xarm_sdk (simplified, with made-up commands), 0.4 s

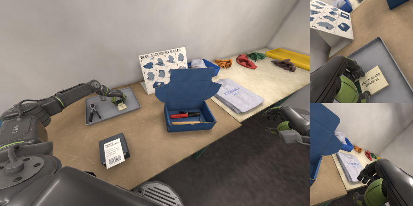R 436 -306 250, 41 0 -91, 91 0 41, 29, tips 15 25 124, 21 69 125, 4 69 125, -12 69 121, -27 71 109. L 531 430 23, 3 -1 -100, -79 61 -3, 37, tips 15 -22 123, 21 -72 125, 4 -76 125, -12 -72 121, -28 -73 109. Base. Head 18 46. Camera 97 25 586, 66 21 -72, 31 -95 0
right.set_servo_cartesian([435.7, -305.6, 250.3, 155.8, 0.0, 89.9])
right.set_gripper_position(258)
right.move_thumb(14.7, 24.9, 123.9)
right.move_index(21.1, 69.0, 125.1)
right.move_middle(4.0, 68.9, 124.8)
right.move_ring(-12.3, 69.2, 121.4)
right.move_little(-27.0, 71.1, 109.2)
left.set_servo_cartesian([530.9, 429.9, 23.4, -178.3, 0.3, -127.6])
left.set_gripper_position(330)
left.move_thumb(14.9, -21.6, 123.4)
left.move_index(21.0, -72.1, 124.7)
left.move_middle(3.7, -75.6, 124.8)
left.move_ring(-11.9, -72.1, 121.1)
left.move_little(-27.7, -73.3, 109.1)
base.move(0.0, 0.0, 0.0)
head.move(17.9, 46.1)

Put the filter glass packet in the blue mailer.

right.set_servo_cartesian([437.1, -304.9, 249.9, 155.8, 0.0, 89.9])
right.set_gripper_position(263)
right.move_thumb(14.9, 25.3, 123.7)
right.move_index(21.4, 69.0, 124.8)
right.move_middle(4.0, 68.9, 124.9)
right.move_ring(-12.3, 69.7, 121.5)
right.move_little(-26.9, 70.6, 109.1)
left.set_servo_cartesian([531.1, 430.3, 29.0, -178.5, 0.2, -127.7])
left.set_gripper_position(197)
left.move_thumb(16.9, -39.4, 119.4)
left.move_index(20.8, -63.2, 122.7)
left.move_middle(4.6, -69.4, 123.8)
left.move_ring(-11.8, -70.5, 121.0)
left.move_little(-27.7, -73.1, 109.1)
base.move(0.1, -0.2, 0.0)
